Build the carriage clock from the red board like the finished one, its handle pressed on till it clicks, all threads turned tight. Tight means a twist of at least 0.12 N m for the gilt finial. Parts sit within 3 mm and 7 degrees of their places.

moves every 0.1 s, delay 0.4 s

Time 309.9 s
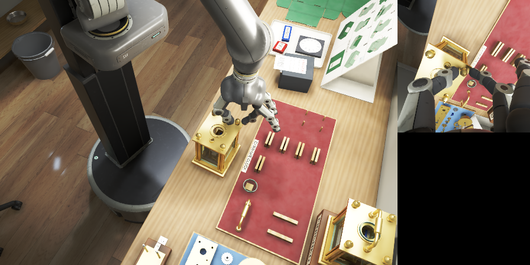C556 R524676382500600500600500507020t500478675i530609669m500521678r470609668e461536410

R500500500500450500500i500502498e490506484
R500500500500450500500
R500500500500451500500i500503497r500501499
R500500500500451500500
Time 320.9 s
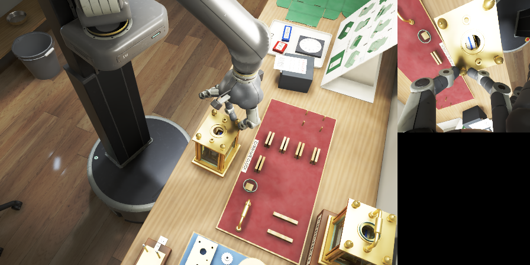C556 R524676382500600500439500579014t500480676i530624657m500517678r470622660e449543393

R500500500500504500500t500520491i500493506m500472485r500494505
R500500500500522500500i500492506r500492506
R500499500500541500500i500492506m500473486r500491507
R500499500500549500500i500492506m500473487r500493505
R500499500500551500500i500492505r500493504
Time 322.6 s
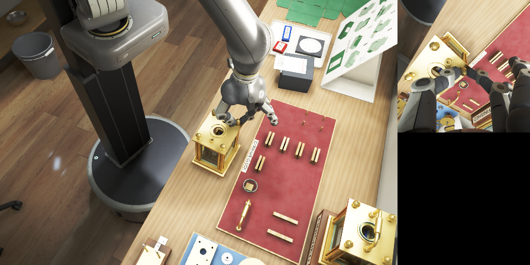C556 R524676382500600500599500512009t500482675i530596675m500515678r470599675e460536408

R499499501500551500500
R499499501500547500500t500513495m500478490r500499500
R499499501500532500500t500505498m500492497
R499499501500514500500t500499500m500501500r500501500
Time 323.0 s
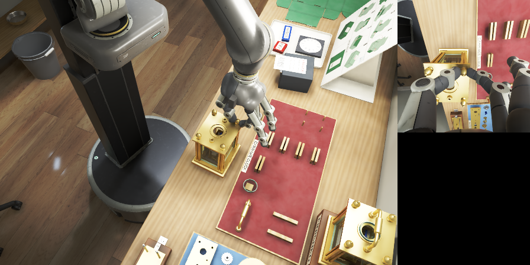C556 R524676382500600500573500431009t500482675i530594676m500515678r470598676e465535415

Rt500498500m500502500r500501500
R500499501500494500500t500497500m500502500
R500500500500475500500t500496500m500502500
R500500500500458500500t500497500m500502499e492502488
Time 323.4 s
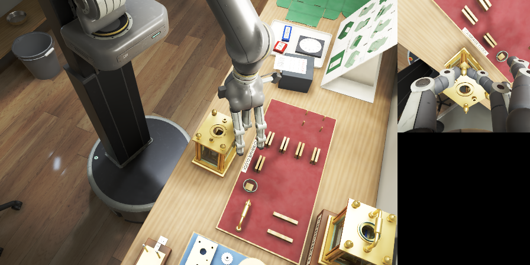C556 R524676382500600500522500402011t500482675i530594676m500516678r470596676e467535418

R499500500500451500500t500499500
R499500499500450500500
R500500500500450500500t500499500i500514493m500501500r500512493
R500500500500450500500i500519489r500515491
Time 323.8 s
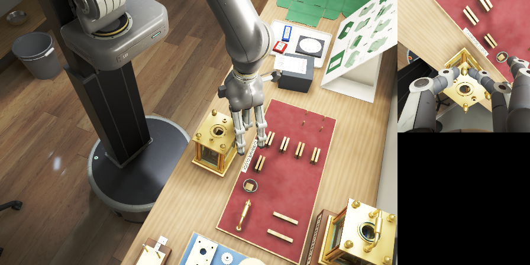C556 R524676382500600500537500407016t500479675i530594676m500519678r470598676e466535417

R500500500500450500500i500518489m500501500r500518488
R500500500500450500500i500514491r500513491
R500500500500450500500
R500500499500450500500i500507495r500506495
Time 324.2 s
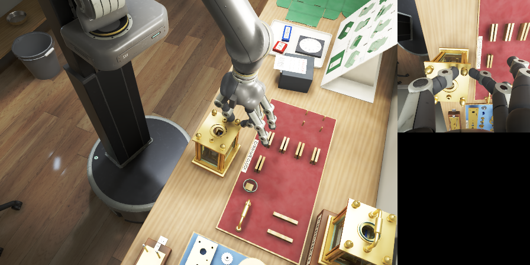C556 R524676382500600500595500468019t500478675i530601674m500520678r470603673e461536411

R500500499500450500500i500505496r500505496
R500500500500450500500i500504496r500505496
R500500500500450500500i500504497e490505486
R500500500500450500500i500504496r500501499
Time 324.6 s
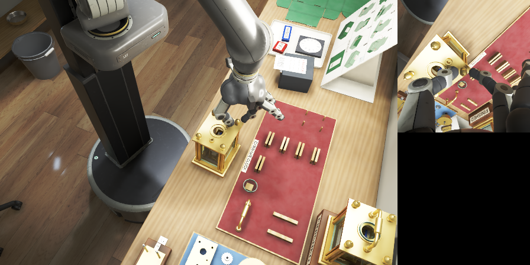C556 R524676382500600500594500535021t500477675i530618663m500521678r470618663e459537407

R499500500500451500500i500504496r500501499
R500500500500451500500i500502498
R500501500500450500500
R500500500500453500500t500503500m500497500
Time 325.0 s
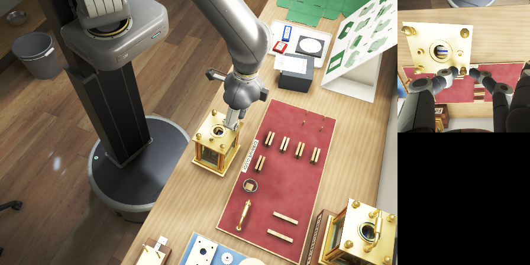C556 R524676382500600500533500594021t500477675i530622660m500521678r470624658e454539399

R500500500500468500500t500504500m500496500
R500500500500484500500
Rt500504500m500496500
Rt500499500m500496500
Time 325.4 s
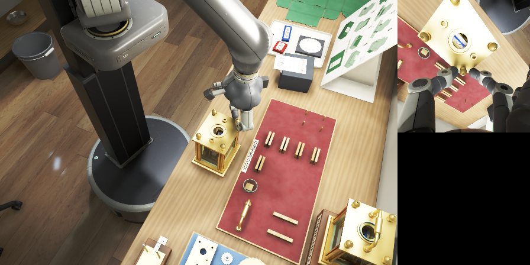C556 R524676382500600500458500591021t500477675i530625657m500521678r470623659e450542394

R500500501500500500500m500496500
Rt500506498i500498502m500491497r500500499
R500500500500504500500t500514495i500493506m500482492r500497502
R500500500500522500500t500520492i500493506m500475487r500493505
